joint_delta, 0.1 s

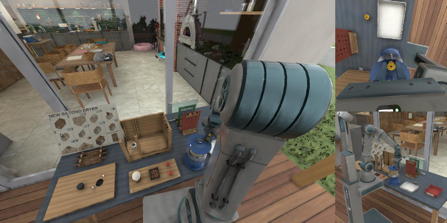R joints 4 4 -26 131 2 45 -139, 353 -162 221, 0 0 -100, -95 -30 0, 24. Torso joints 497. Base. Camera 7 135 758, 75 -14 -65, -18 -98 0

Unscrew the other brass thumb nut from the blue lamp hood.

R515499517500498500269476 B500500500
